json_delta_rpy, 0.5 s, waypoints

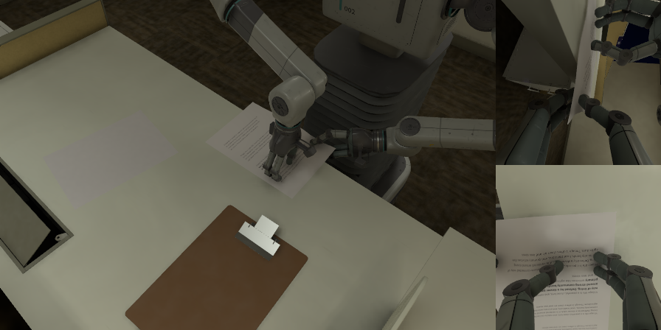R 551 48 17, 0 0 -100, 100 4 0, 44, tips 0 -31 146, 12 30 147, -12 30 146. L 412 60 1, 51 -82 -26, 14 -22 97, 0, tips 0 8 147, 12 -6 148, -12 -7 148. Camera 1097 410 833, -47 -41 -78, -67 74 1

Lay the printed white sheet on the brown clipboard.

{"right": {"position": {"x": -0.8, "y": -0.4, "z": 26.9}, "rotation": {"roll": -0.1, "pitch": 0.0, "yaw": 0.0}, "grip": 0.36, "thumb": {"thumb_x": 0.0, "thumb_y": -2.0, "thumb_z": 0.0}, "index": {"index_x": 0.0, "index_y": -1.0, "index_z": 0.1}, "middle": {"middle_x": 0.0, "middle_y": -0.2, "middle_z": 0.1}}, "left": {"position": {"x": 1.9, "y": 0.2, "z": 6.5}, "rotation": {"roll": -0.6, "pitch": -0.4, "yaw": 0.0}, "thumb": {"thumb_x": 0.0, "thumb_y": -7.1, "thumb_z": -2.7}, "index": {"index_x": 0.0, "index_y": 5.5, "index_z": -2.4}, "middle": {"middle_x": 0.0, "middle_y": 6.3, "middle_z": -2.7}}}
